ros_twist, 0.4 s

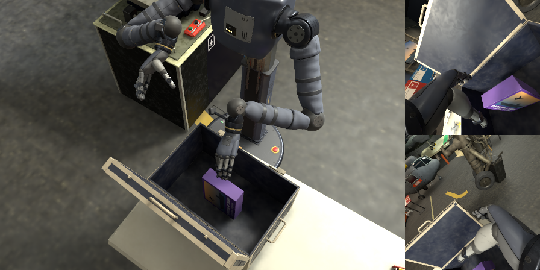R 539 -61 631, 57 70 -42, 66 -70 -27, 96, tips 15 -12 123, 21 106 124, 4 106 125, -13 107 122, -28 104 102. L 518 211 350, 13 29 -95, -99 -3 -15, 96, tips 15 12 123, 21 -106 124, 4 -106 125, -13 -107 122, -28 -104 102. Camera 1072 543 1625, -41 -32 -85, -57 82 -4

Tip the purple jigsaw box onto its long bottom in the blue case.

right_twist: {linear: {x: 0.000, y: 0.000, z: 0.000}, angular: {x: 0.00, y: 0.00, z: 0.00}}
right_gripper: {position: 0.096}
right_thumb: {thumb_x: 0.000, thumb_y: 0.000, thumb_z: 0.000}
right_index: {index_x: 0.000, index_y: 0.000, index_z: 0.000}
right_middle: {middle_x: 0.000, middle_y: 0.000, middle_z: 0.000}
right_ring: {ring_x: 0.000, ring_y: 0.000, ring_z: 0.000}
right_little: {little_x: 0.000, little_y: 0.000, little_z: 0.000}
left_twist: {linear: {x: 0.044, y: -0.125, z: -0.143}, angular: {x: 0.58, y: 0.26, z: -0.16}}
left_gripper: {position: 0.096}
left_thumb: {thumb_x: 0.000, thumb_y: 0.000, thumb_z: 0.000}
left_index: {index_x: 0.000, index_y: 0.000, index_z: 0.000}
left_middle: {middle_x: 0.000, middle_y: 0.000, middle_z: 0.000}
left_ring: {ring_x: 0.000, ring_y: 0.000, ring_z: 0.000}
left_little: {little_x: 0.000, little_y: 0.000, little_z: 0.000}
